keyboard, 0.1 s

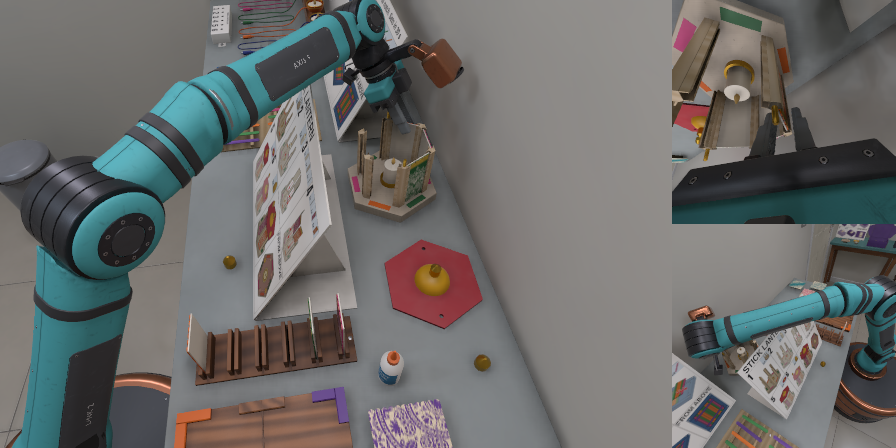R 138 562 702, 48 85 -20, 38 0 93, 22. Base. Camera 700, -2 79 61, 100 2 0

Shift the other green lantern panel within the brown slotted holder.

> a3 r17 s6 i2 l1 z3
